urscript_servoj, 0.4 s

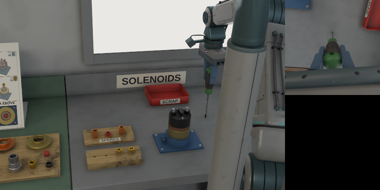R joints 12 35 18 79 -12 68 -100, 643 -5 165, 0 -2 -100, 95 31 0, 32. Torso joints 496. Base. Camera -545 326 730, 88 -7 -47, -6 -100 3
servoj([0.2046, 0.6176, 0.3191, 1.3706, -0.2144, 1.1833, -1.7438])
rq_move(182)
set_torso([0.496])
set_base([0.000, 0.000, 0.0000])

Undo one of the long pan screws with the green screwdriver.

servoj([0.1872, 0.5948, 0.2907, 1.3443, -0.1751, 1.2250, -1.5993])
rq_move(205)
set_base([0.000, 0.000, 0.0003])
